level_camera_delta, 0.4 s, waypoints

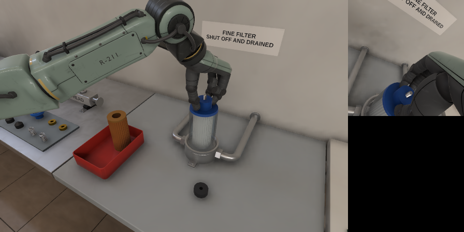R 75 307 491, 1 100 1, 78 -1 63, 33, tips 19 30 148, 31 82 150, 8 83 150, -13 51 67. Camera 504, -1 59 81, 100 2 0

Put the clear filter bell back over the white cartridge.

R500500500500500500504t500498499i500503500m500502500r500500500
